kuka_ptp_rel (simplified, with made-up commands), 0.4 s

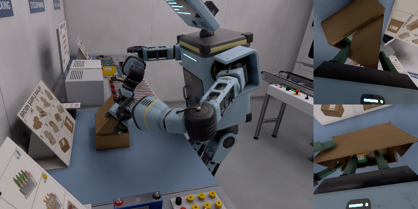R joints 98 17 -95 103 -125 84 -92, 494 -18 160, 46 0 -89, 2 -100 1, 50. L joints 82 45 -84 100 94 -36 99, 512 84 139, 24 -72 -65, 73 -30 61, 83. Torso joints 490. Base. Camera 571 1033 647, -25 -88 -40, -97 24 5

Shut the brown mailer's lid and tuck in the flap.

R: PTP_REL {A1 -0.10, A2 0.35, A3 -0.18, A4 2.55, A5 -0.37, A6 1.14, A7 1.91}
L: PTP_REL {A1 2.09, A2 -0.96, A3 0.00, A4 -2.09, A5 3.45, A6 -7.35, A7 -6.88}
L: GRIP(87.6)
